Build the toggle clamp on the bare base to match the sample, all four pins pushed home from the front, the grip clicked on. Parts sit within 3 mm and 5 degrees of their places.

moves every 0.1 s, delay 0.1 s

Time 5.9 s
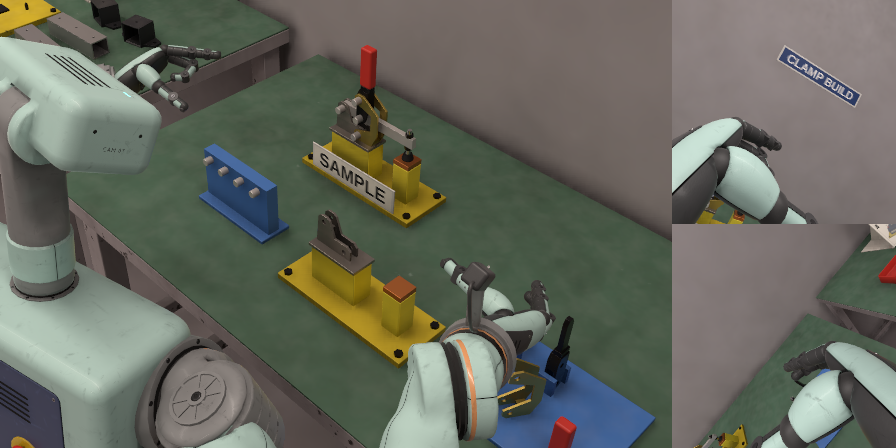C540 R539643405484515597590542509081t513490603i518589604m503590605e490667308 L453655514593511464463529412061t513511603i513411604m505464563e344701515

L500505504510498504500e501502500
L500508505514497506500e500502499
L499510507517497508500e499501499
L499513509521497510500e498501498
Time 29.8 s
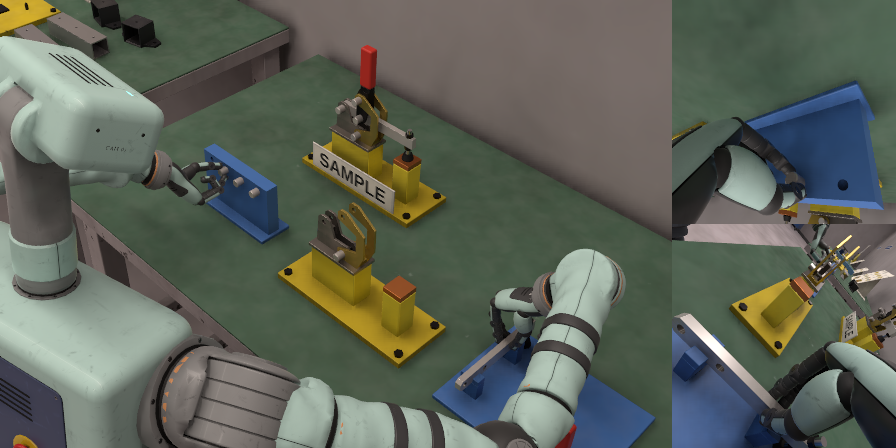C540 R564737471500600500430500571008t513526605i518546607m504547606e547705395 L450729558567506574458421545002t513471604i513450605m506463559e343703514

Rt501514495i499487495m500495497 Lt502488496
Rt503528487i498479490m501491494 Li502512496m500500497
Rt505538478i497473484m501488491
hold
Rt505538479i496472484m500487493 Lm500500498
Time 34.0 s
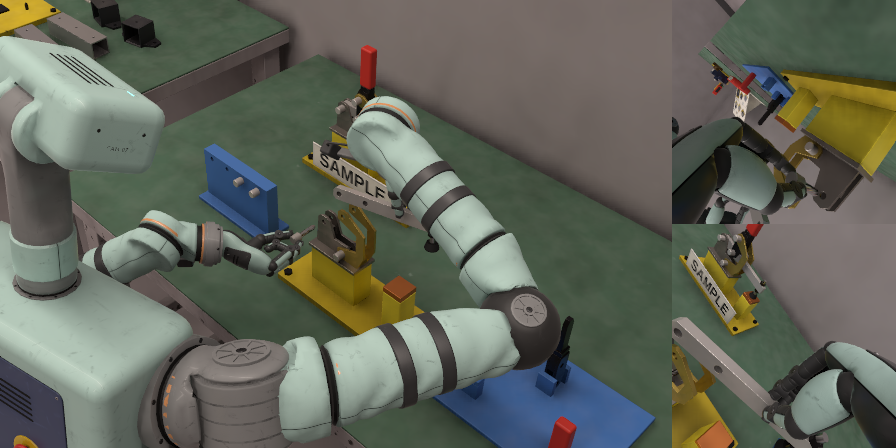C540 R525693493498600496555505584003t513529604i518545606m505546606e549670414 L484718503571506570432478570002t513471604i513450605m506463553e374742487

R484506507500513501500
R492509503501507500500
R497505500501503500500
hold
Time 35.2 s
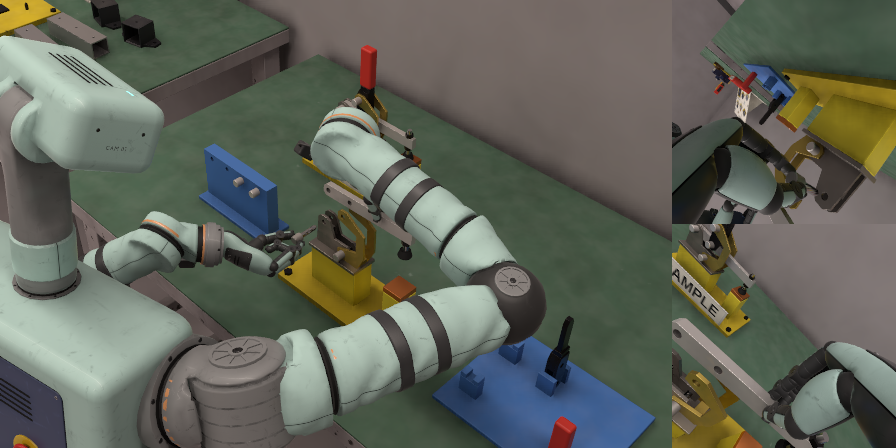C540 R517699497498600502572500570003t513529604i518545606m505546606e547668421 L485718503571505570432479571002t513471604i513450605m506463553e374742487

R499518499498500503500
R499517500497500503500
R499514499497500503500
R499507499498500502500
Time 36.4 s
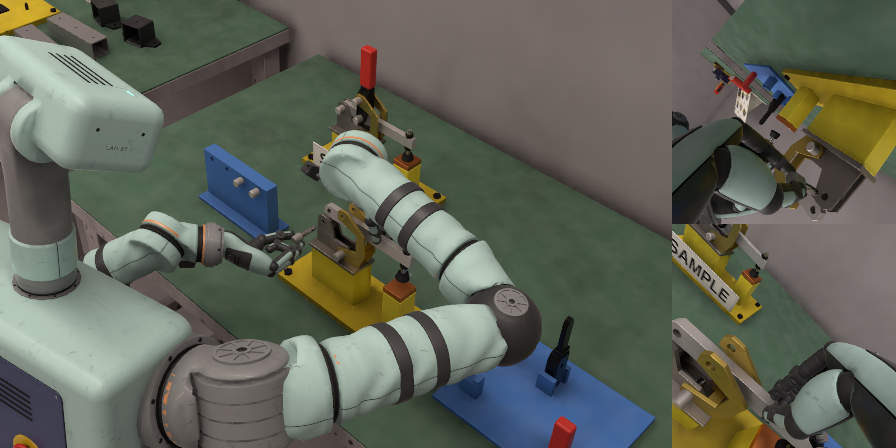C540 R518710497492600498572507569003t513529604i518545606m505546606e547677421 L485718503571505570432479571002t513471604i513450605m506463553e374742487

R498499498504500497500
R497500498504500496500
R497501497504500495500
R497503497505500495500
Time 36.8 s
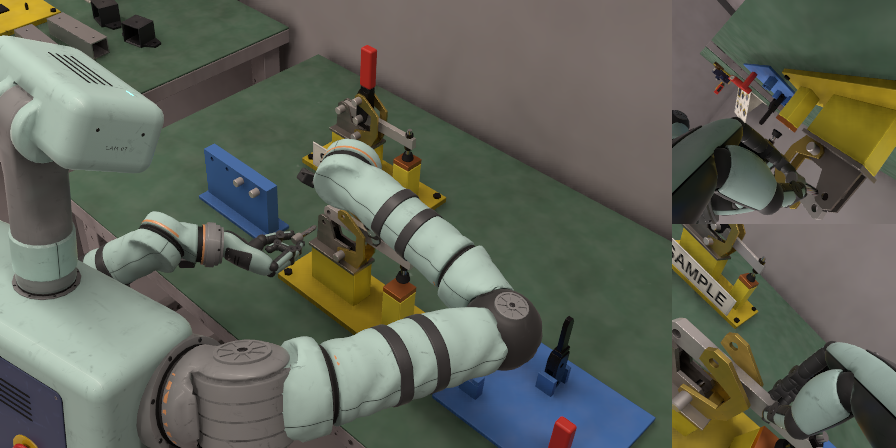C540 R518711497497600503572500570003t513529604i518545606m505546606e547678420 L485718503571505570432479571002t513471604i513450605m506463553e374742487

R497505498504501496500
R497505499502500498500
R497504500
R496503501
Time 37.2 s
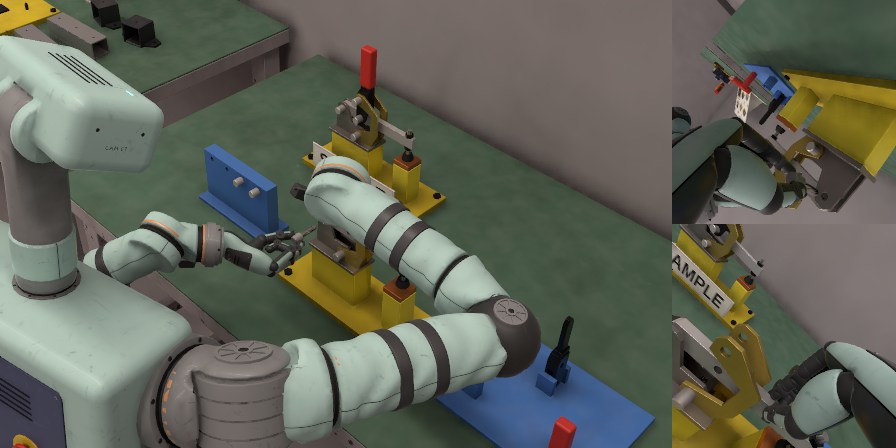C540 R517714497502600508572493569003t513529604i518545606m505546606e547680419 L485718503571506570432479571002t513471604i513450605m506463553e374742487

R497501501
hold
hold
L504498503499500501500
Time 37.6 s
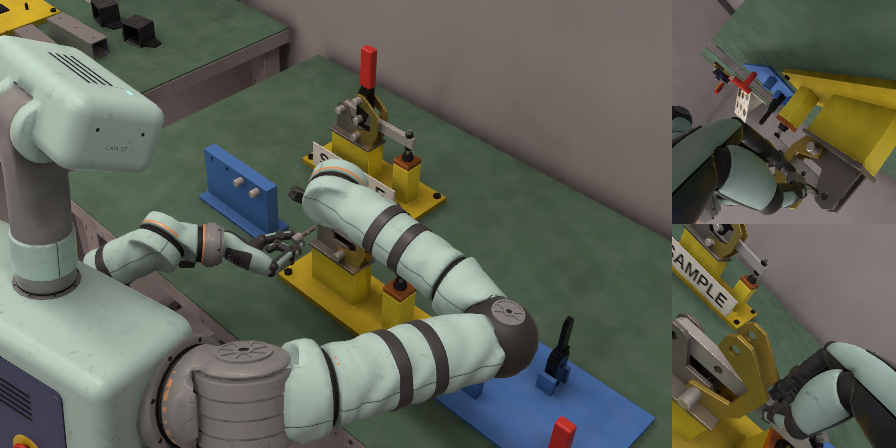C540 R516715498502600508572493569003t513529604i518545606m505546606e546681420 L485718503571505570432479571002t513471604i513450605m506463553e374742487

L508498508498500501500
L508498508
L506498506
R498497499 L505498505
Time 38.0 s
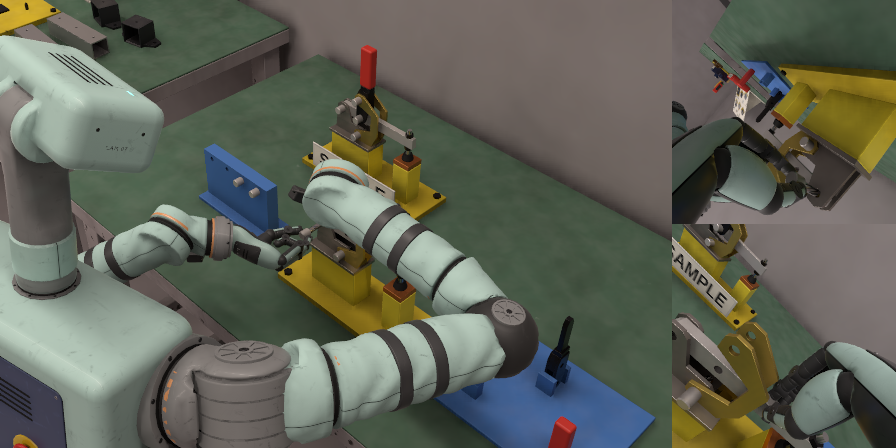C540 R517715498502600508572493569003t513529604i518545606m505546606e546681420 L488718506571507570433480571002t513471604i513450605m506463553e377740490

L506499506
L507499508
L508498508
L508498507
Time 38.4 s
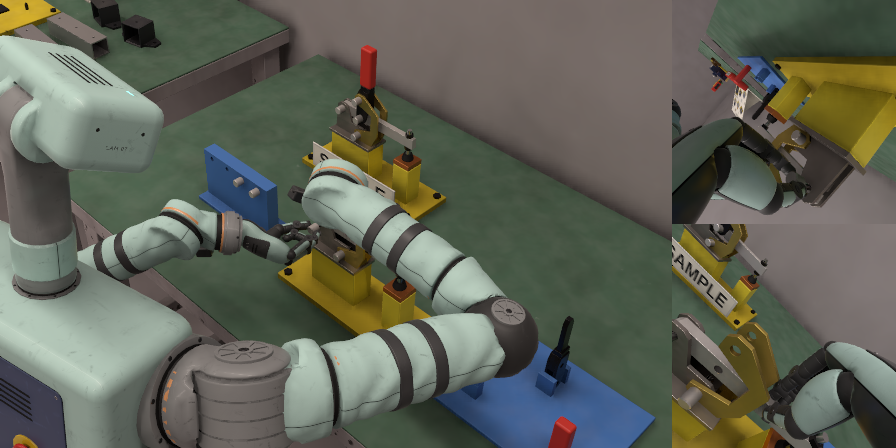C540 R516715498502600508572493569003t513529604i518545606m505546606e546681420 L491718509571507570433480571002t513471604i513450605m506463553e379739492

R498497500 L507498507i502513495
hold
L500498500
hold
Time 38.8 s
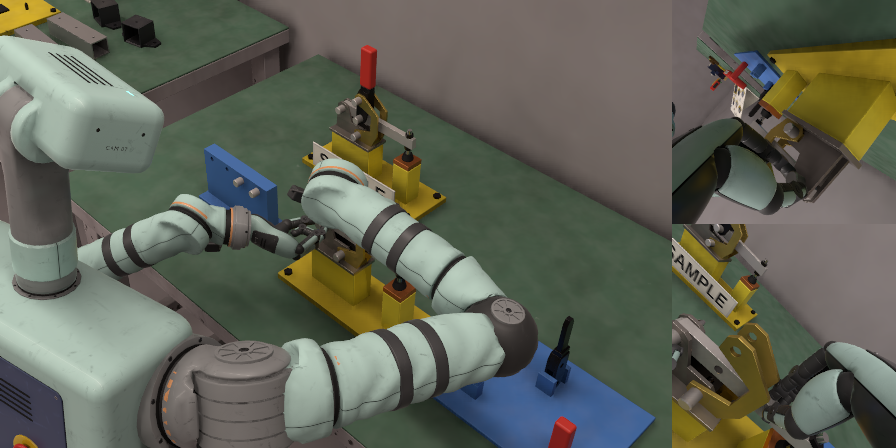C540 R516715498502600508572493569003t513530604i518545606m505546606e546681420 L494718512571507570433479571002t514471604i513450605m506463553e381737495

R499498500
R499499500t505528486i498481491m500489494 Lt500491498i502509497
Rt501510497i499493498m500496499 L499499500t500497499i501503499
Rt500499500i500501500m499500500 L499499499t500501500i500499500
Ri500501500m498501500 Lt500501500i499499500e502501499
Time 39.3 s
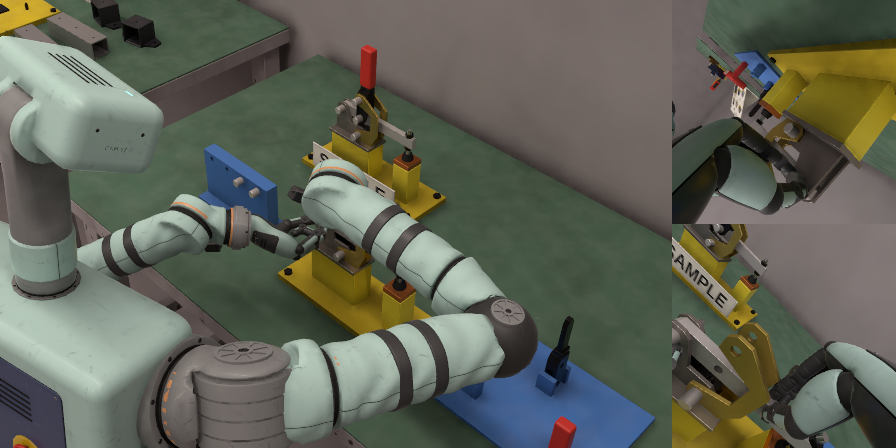C540 R516715498502600508572493569004t513529604i518546606m507546606e546681420 L494718512571507570433479571003t514472605i514450605m506463553e381737495

Rt500499499i500502500m499502499 Lt500502500i499498500
Rt500499499i500504500m500503499 Lt500502500i499498500
Rt500496499i500510500m500506499 Lt500506500i500494500m500500501
Rt500490500i500517497m500511500 Lt500509500i500491500m500502503
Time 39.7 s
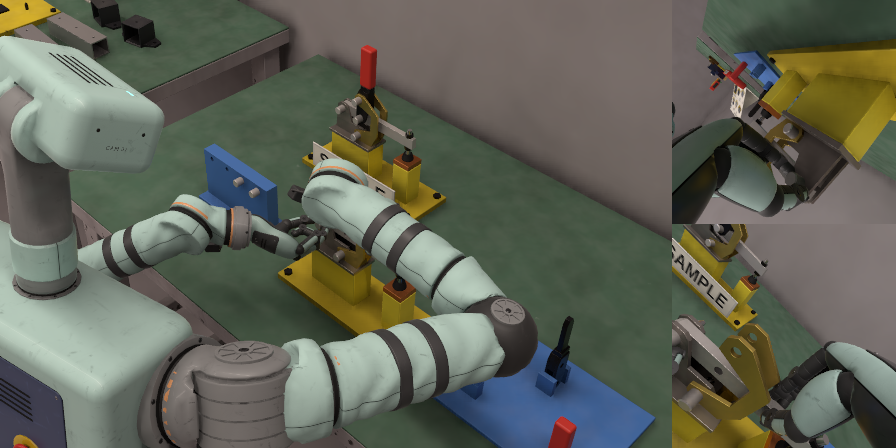C540 R516715498502600508572493569009t513526604i518546606m505548605e546681421 L494718512571508570433479571006t513474605i513448605m506463553e381737494

R499495499t500485500i500521497m499515500 L497498498i500492500m500501506
R499486498t500490501i500513498 L492498493m500501506
R500477496500499499500t500496501 L486499489500500501500m500500505
R507476491498493498500i500500501 L478501494503500504500m499499504
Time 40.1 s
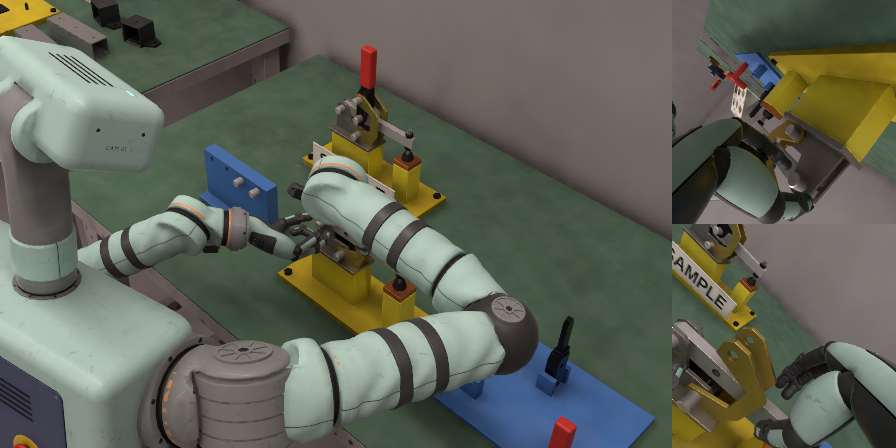C540 R516713498502600508572493569037t513514604i518565604m504562605e547680421 L492718510571507570433480571018t513482605i513439605m506464558e380738494

R516479485496486497500t500501500i500499501 L472503504507500506500e475494508
R525487480495480495500 L467506518510500509500t499500500e468486517
R531493477495475493500 L464508531512500513500m500500501e463477524
R533497476495474493500 L462509538514500514500
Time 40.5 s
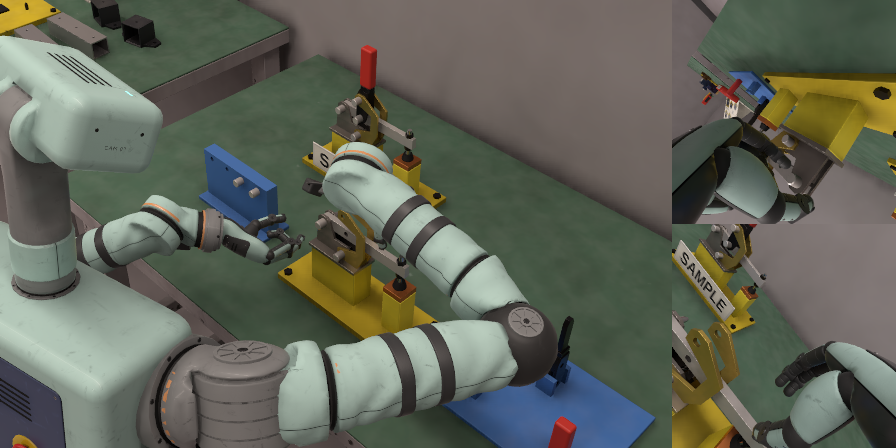C540 R523705492506600504556493582038t513514605i518565605m504564605e551676410 L481720512571508570435467569020t513483605i513438605m505463562e369736496

R534498475495474492500 L462509540515499514500
R534499474496474491500e502502456 L463509541515499514500
R534499474497473491500 L465508541514499514500
R534500474498473491500 L471507537512499513500
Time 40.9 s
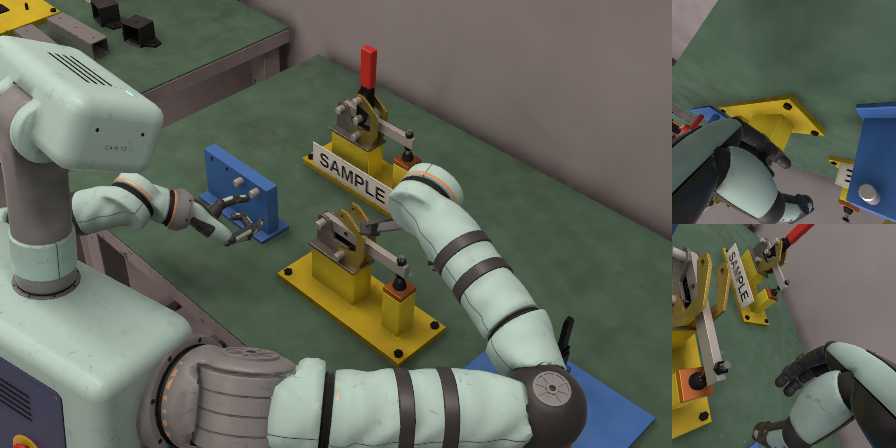C540 R539704481517599502519495598038t513514604i518565605m504564605e553677389 L464725530569507572445440558019t512483605i513438605m505464562e352721506

R534501474499474490500 L476506532510499511500e485479508
R534502474499474490500 L484504524508500508500
R534502474500473490500 L491502517505500505500
R534503474501473491500e494502478 L496500509503499503500
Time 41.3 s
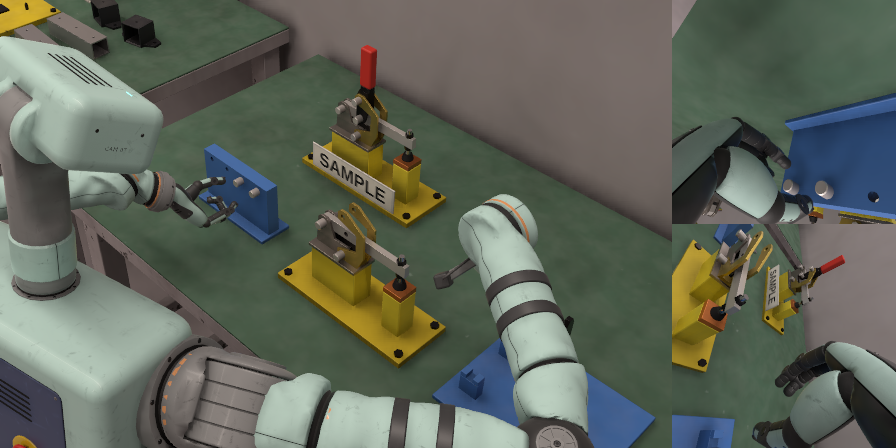C540 R554705470528596509478497598038t513514604i518565605m504565605e551674372 L454728544567507573456424547019t512483605i513438605m505464562e344711510

R534504474502474491500e495509484 L499499502
R531505477503477492500
R525505481502480493500
R518506486501485494500
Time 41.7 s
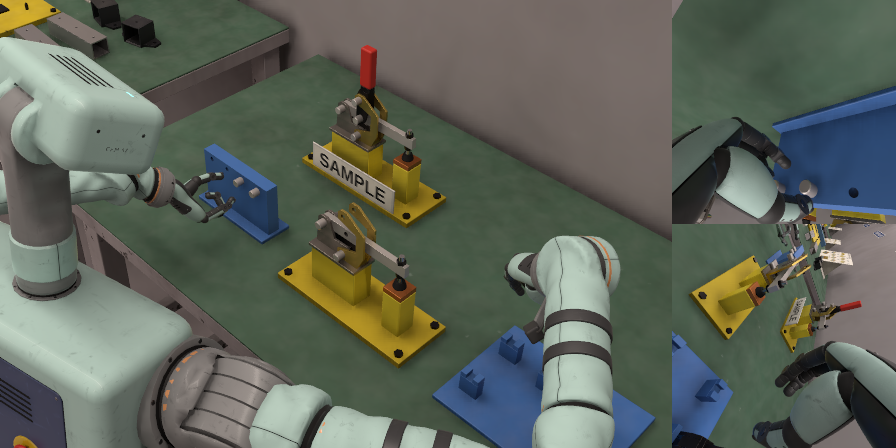C540 R570707460533591526443498582038t513514604i518565605m504565605e549676363 L453728546567507574458421545019t512483605i513438605m505464562e344710511

R511505492501490496500
R505503496501494498500
hold
hold
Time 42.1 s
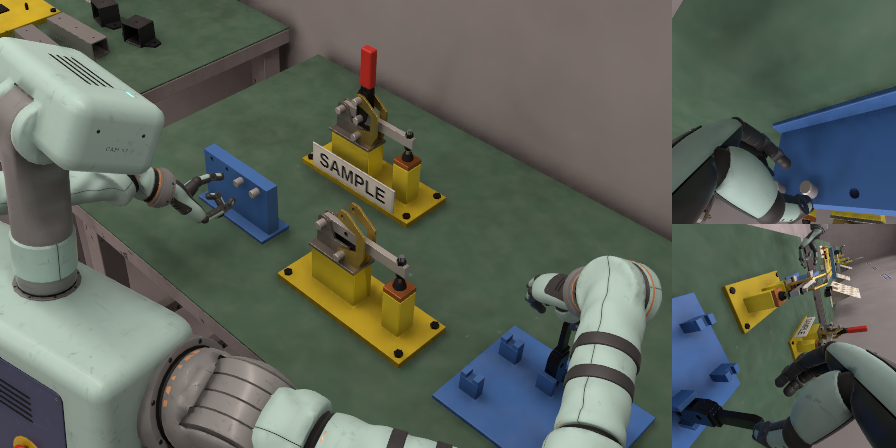C540 R576709456533588534429500571038t513514604i518565605m504565605e548681362 L453729546567507574458421545019t512483605i513438605m505464562e344710511

hold
hold
R502507503t500503500i500497500m500497500 L504499505t500497500i500503500
R505515506t500505500i500495500m500495500 L509499510t500494500i500505500
R507519508i500495500 L510499510i500505500
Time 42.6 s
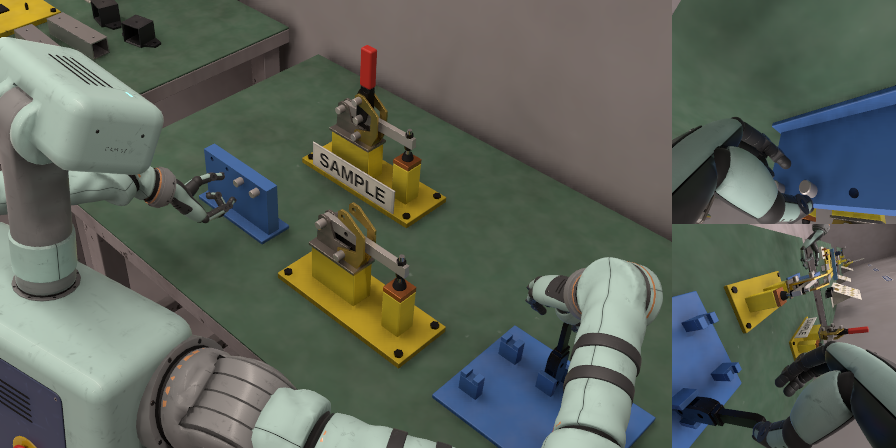C540 R576711457534588533429500571037t513514604i518564605m504564605e549682363 L454728547567507574458421545019t512483605i513439605m505464562e345710511

R507519507t500504500i500495500m500495500 L507499507t500495500i500506500
R505516506500500500500t500504500i500495500m500495500 L503498503t500495500i500506500
R503511504t500504500i500494500m500495500 Lt500496500i500506500
R501505501t500504500i500494500m500495500 Lt500495500i500506500
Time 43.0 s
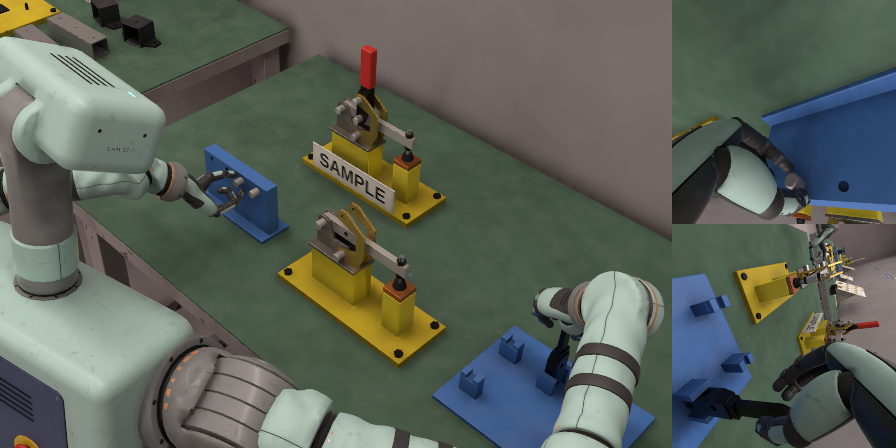C540 R580720460533588533429500571026t513519604i518558605m504558605e549688368 L457729551567507574458421545009t513476605i513445606m505464562e349710513

Rt500504500i500494500m500495500 Lt500495500i500506500
Rt500504500i500494500m500495500 Lt500495500i501506500
R499498500t500504500i500494500m500495500 Lt500497499i501505499
Rt500505500i500494500m500495500 Lt501492497i502509496m500500498
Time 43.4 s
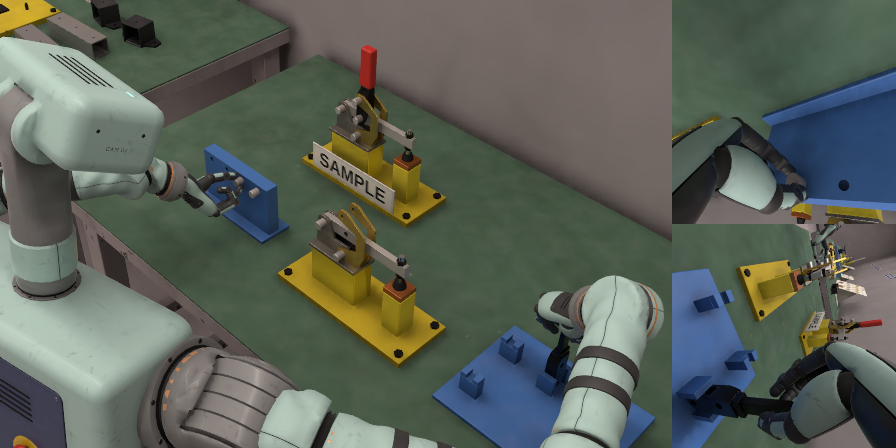C540 R580722461533588533429500571015t513524605i518551606m504552605e549690369 L457729551567507574458421545004t513473605i513450606m505464562e349710513

Rt500505500i500494500m500495500 Lt501488495i502513494m500500497
Rt500505500i500494500m500495500 Lt502487496
Rt500501500i500498499m500495500 Lt502487496i502513496m500500497
Rt500507498i499493498m500498499 Lm500500497
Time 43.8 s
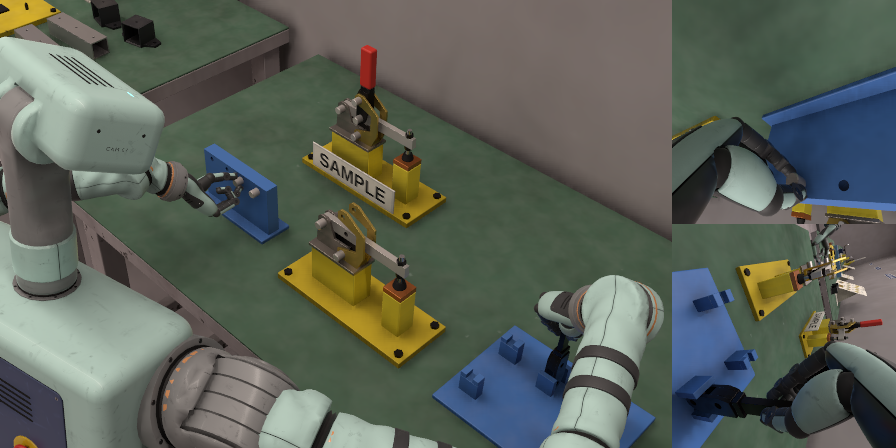C540 R580721461533588533429500571006t513528605i518546606m504546606e549690369 L457729551567507574458421545002t513472604i513451605m505464560e349710513

R499499499t502523491i498484493m500494496
Rt505536480i498478487m500491493 Li502513495m500500497
Rt506539477i497475485m500489493
Ri495475485m501488494
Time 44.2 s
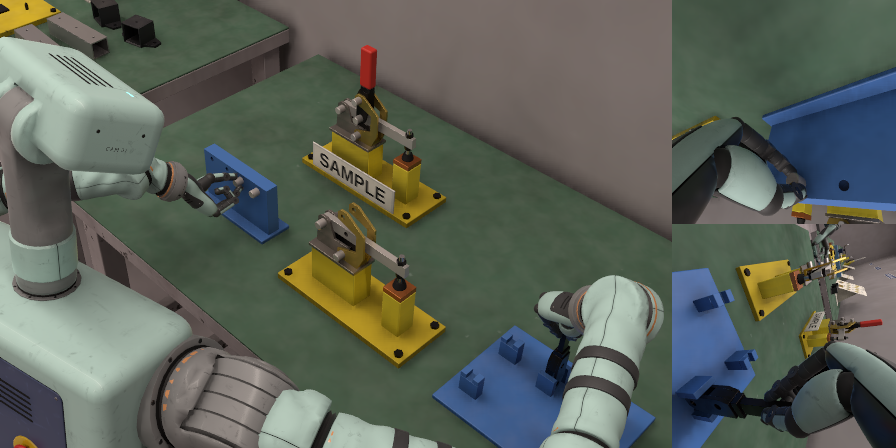C540 R580722461533588533429500571003t513528605i519543606m504544605e549690369 L457729551567507574458421545002t513472604i514451606m505463557e349710513

Ri496474485 Lm500500498
hold
Ri497473484
Lm500499498
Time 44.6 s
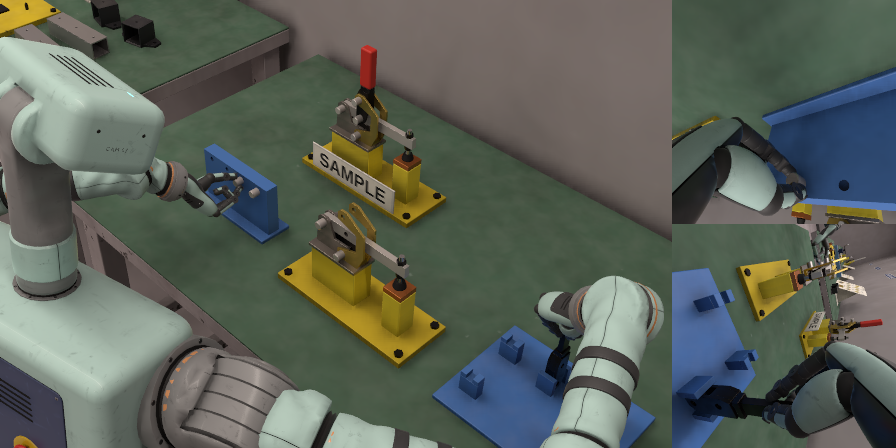C540 R580722461533588533429500571001t512530604i518544606m501544605e549690369 L457729551567507574458421545002t513472604i513451606m505463555e349710513

hold
hold
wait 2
R498497500
hold
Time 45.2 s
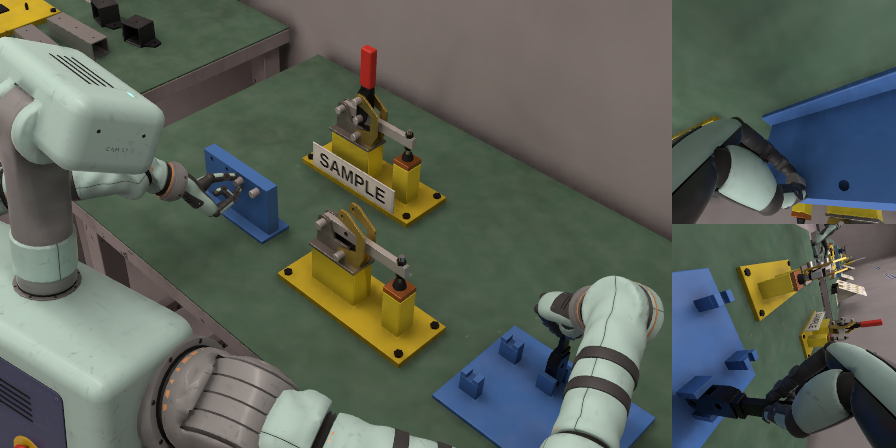C540 R580722461533588533429500571001t513530604i518544606m501544605e549690369 L457729551567507574458421545003t513472604i513451606m505462553e349710513

hold
Rt507537478i497476486m503488492
hold
hold
R499498499t505537478
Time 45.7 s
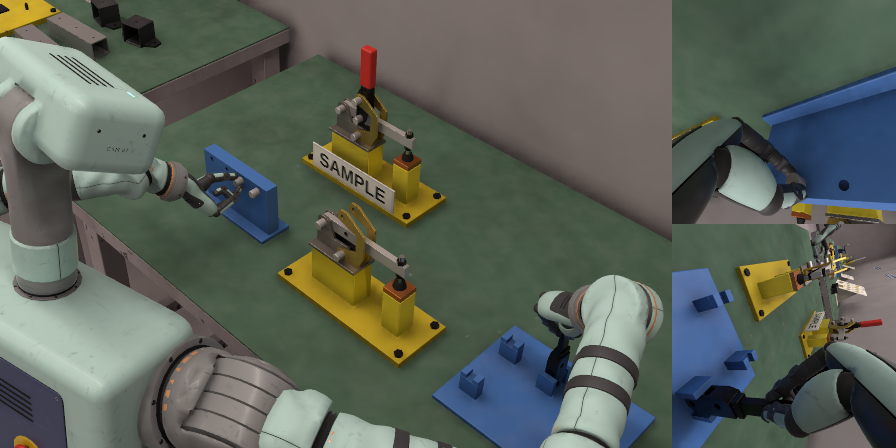C540 R580721461533588533429500571002t514530604i518544606m504544605e549690369 L457729551567507574458421545003t513472604i513451606m505462553e349710513

Rm499487493
Rt504537478
hold
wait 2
R498488499 L492498493
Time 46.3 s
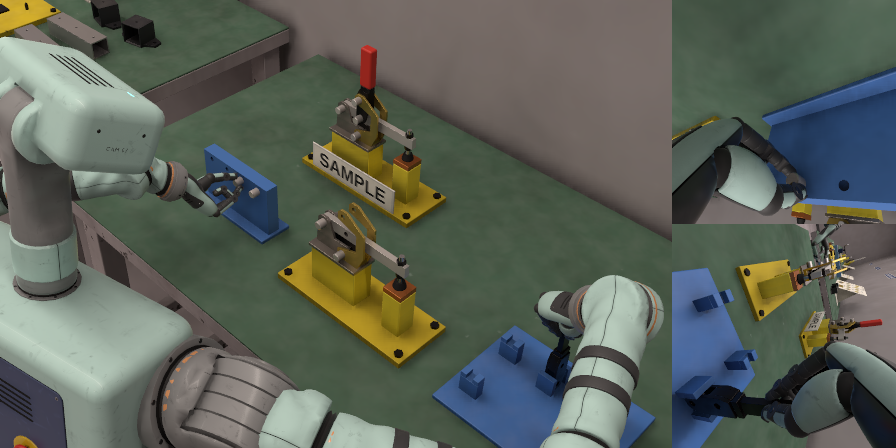C540 R580721461533588533429500571002t514530604i518544606m505544605e549690369 L457729551567507574458421545003t513472604i513451606m505462553e349710513

R498478500 L486498486
R496472501500503500500 L483498482500500499500
R491469503500506500500 L485498480499500498500
R482467510499512499500 L495496471495500495500e493511488
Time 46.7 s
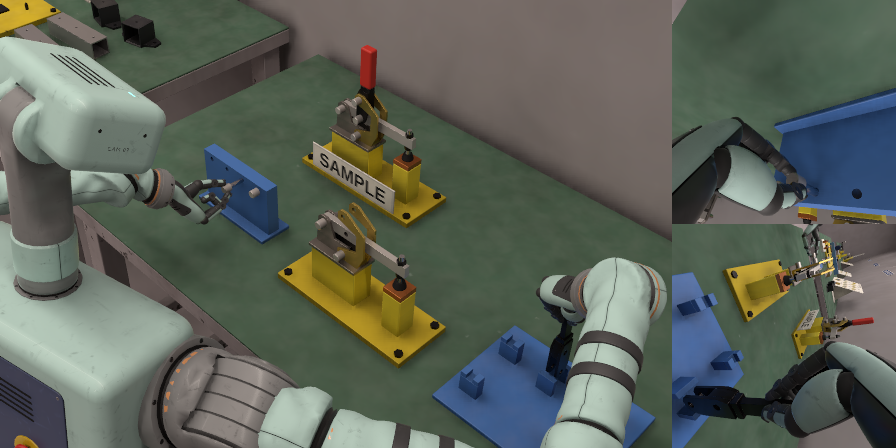C540 R580713462534588532432500573002t513530604i518544606m505544605e550686369 L452728544567506574457422545003t513472604i513451606m505462553e344710511

R474467518498519499500 L507494462492501492500e503521487
R466468523498523499500 L520491456490501489500e517530487
R460470527498524499500 L531490453488500487500e530537486
R458471529499525499500 L538489453487501486500e540540483
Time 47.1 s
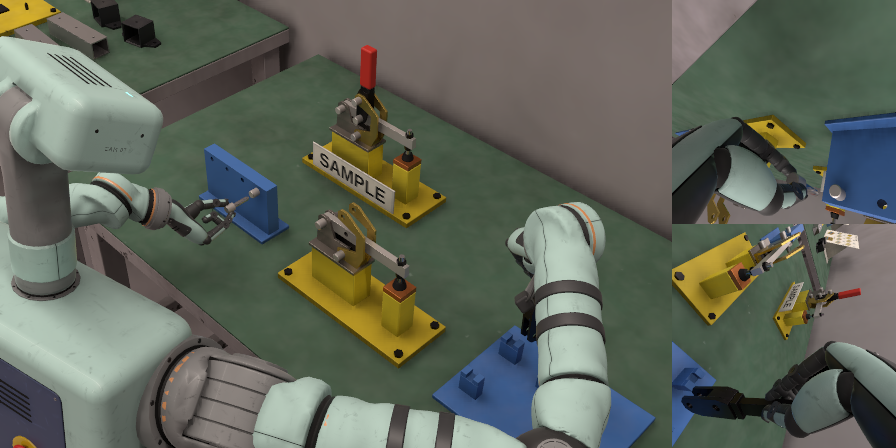C540 R568700470543589517456504590002t513530604i518544606m505544605e551675370 L458726527568507573448435555003t513472604i513451606m505462553e345718505

R457472529499526500500 L541489454487501486500e545538479
R457473530499526500500 L542489454487501487500e548535475
R456473530499526500500 L542488456488501487500e548530471
R455474530498526500500 L539490461489501488500e544523471
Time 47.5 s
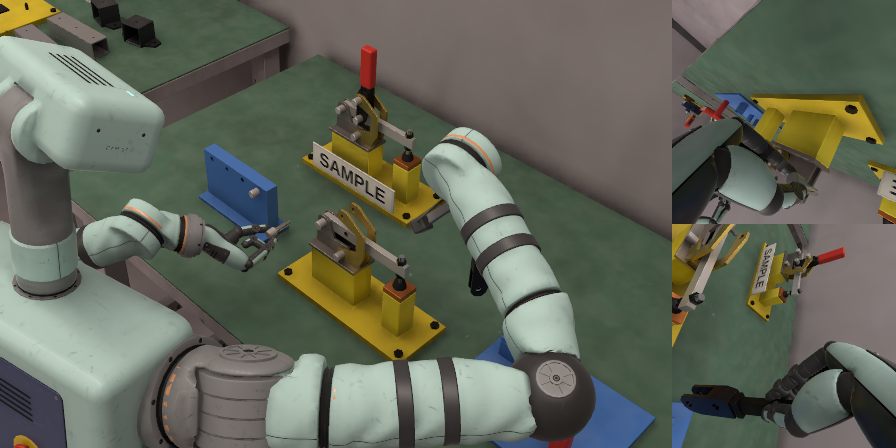C540 R550689482547588497494507600002t513530604i519544606m505544605e553669390 L477722507570507571437459566003t513472604i513451606m505462553e364735496

R455474531498526500500 L533491468490501489500e536516473
R456475531499526500500 L525493478492501492500e527510480
R456476531499526500500 L518495486495501494500
R456478531498526500500 L509497493
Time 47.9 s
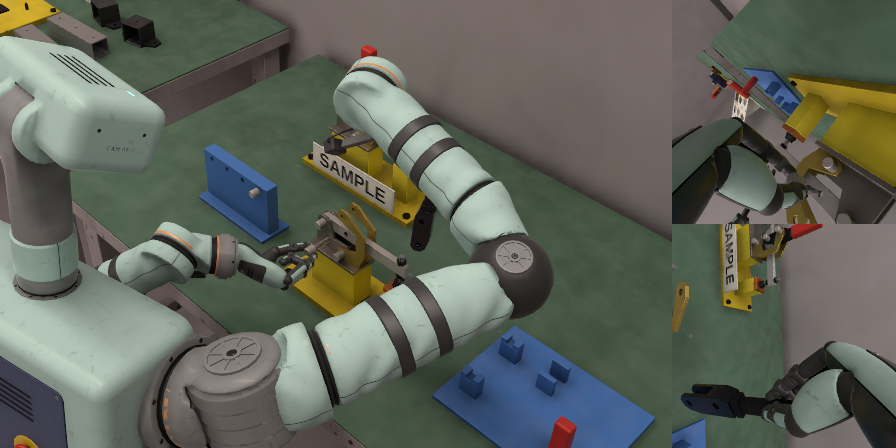C540 R531680495541588476533511594002t513530604i519544606m505544605e546656419 L491718496571507570433477570003t513472604i513451606m505462553e381743484

R457479530499525501500
R461482525500522501500
R468488520500518500500
R479497513500512500500
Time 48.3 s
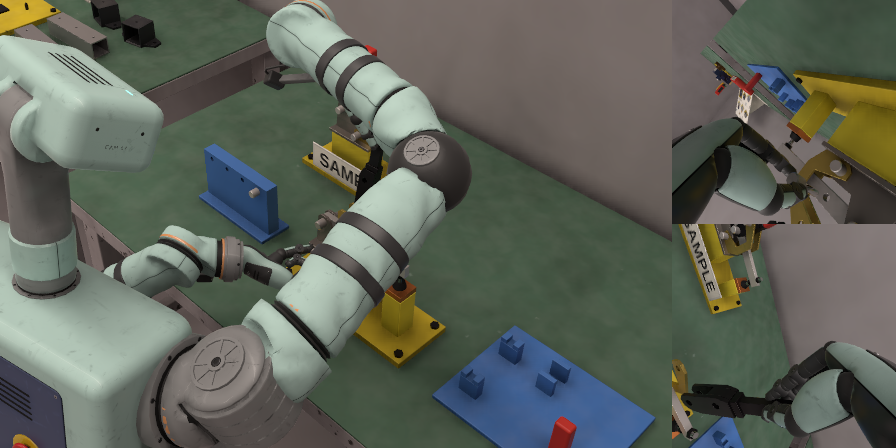C540 R513673507529587460564514576002t513530604i519544606m505544605e525638440 L492718495571506570433479571003t513472604i513451606m505462553e383744482

R488503507501506501500
R495503502501502501500
hold
hold
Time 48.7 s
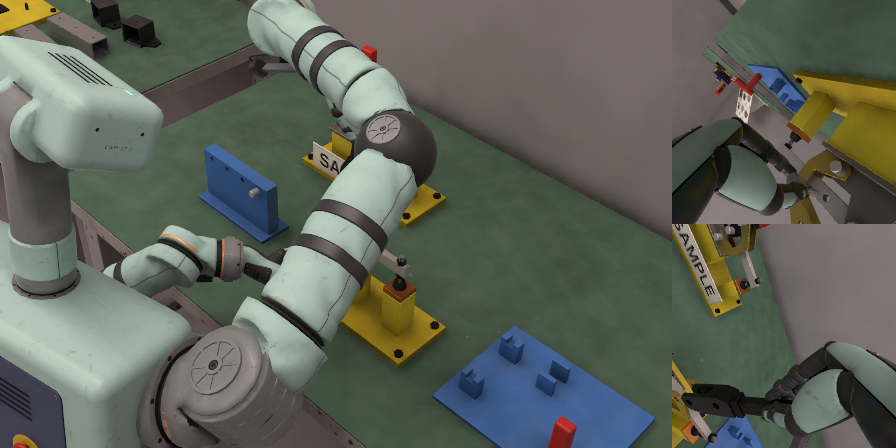C540 R508674510524587458570514570002t513530604i519544606m505544605e516636446 L492718495572506570433479571003t513472604i513451606m505462553e383744482

R499498499
R499499499
R499502498501499498500
R500505498502498497500
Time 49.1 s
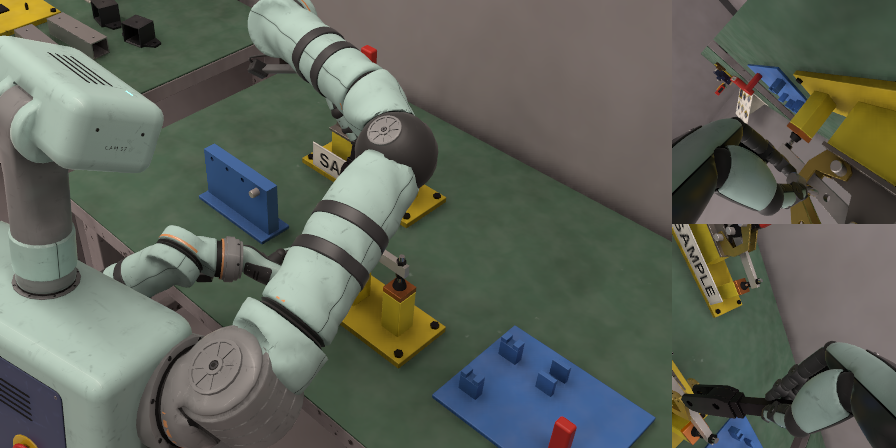C540 R508674510525588459570513570002t513530604i519544606m505544605e516636446 L492718495572506570433479571003t513472604i513451606m505462553e383744482

R500505498e505510502
R500502499e502509504
R501500500e500505503
R501499500
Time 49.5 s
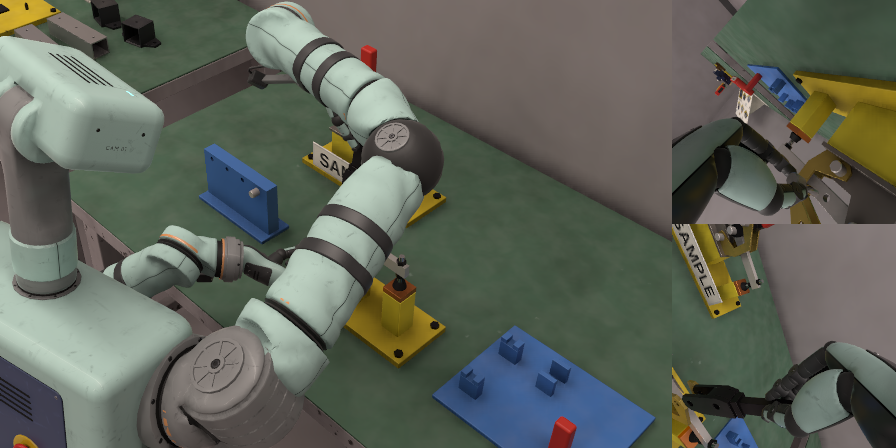C540 R509677510527588460569511571002t513530604i519544606m505544605e518639446 L492718495572506570433479571003t513472604i513451606m505462553e383744482

R500499500
R500498500
R499499498501500499500
R496499496503500497500
